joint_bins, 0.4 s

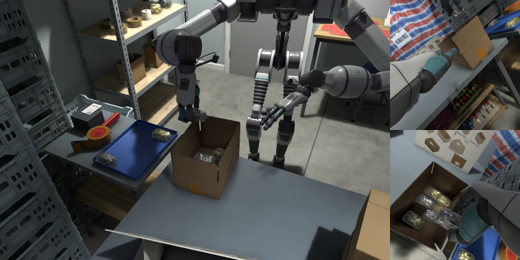R joints 89 45 -49 94 59 -99 41, 780 -279 262, -34 3 -94, 93 -10 -34, 39, tips 21 29 153, 29 88 154, 5 88 154. L joints 56 50 -58 132 12 -55 44, 590 49 99, 32 -14 -94, -78 52 -35, 35, tips 72 -128 92, 38 -177 120, 6 -189 126. Torso joints 451. Base. Camera 1673 34 913, -74 -26 -62, -29 96 -5

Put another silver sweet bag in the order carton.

133 115 125 117 128 122 128 52 128 128 128 128 128 128 128 128 128 128 128 128 128 128 128 128 74 128 128 128 128 128 128 128 128 128 128 128 128 128
